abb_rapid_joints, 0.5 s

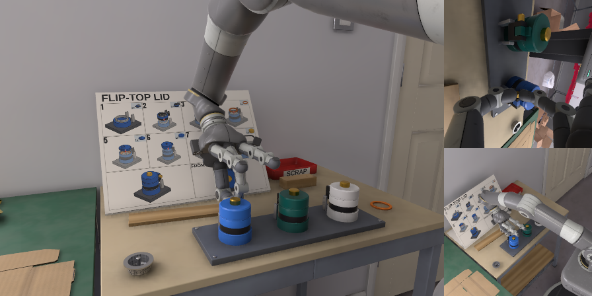R joints -10 64 -23 64 -25 129 129, 564 5 64, -71 12 -69, -68 12 72, 2, tips 0 -14 159, 30 125 157, 0 11 160, -30 125 157. Torso joints 659. Base. Camera 93 319 303, 84 -50 -22, -51 -86 0
MoveAbsJ [-9.9,64.0,-23.3,64.0,-25.2,128.8,128.9], vmax, fine, tool0;
g_MoveTo 2.2;
Set_thumb [0.0,-14.3,158.5];
Set_index [30.3,124.8,156.8];
Set_middle [0.0,11.2,160.1];
Set_ring [-30.3,124.5,156.9];
Set_torso [658.7];
Set_base [0.0,0.0,0.0];

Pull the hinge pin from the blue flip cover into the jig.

MoveAbsJ [-10.0,63.9,-23.4,64.2,-25.0,128.5,129.1], vmax, fine, tool0;
g_MoveTo 0.0;
Set_thumb [0.0,-11.0,155.9];
Set_index [30.3,116.9,163.5];
Set_middle [0.0,4.9,157.3];
Set_ring [-30.3,117.4,163.1];
Set_base [0.1,0.0,0.0];
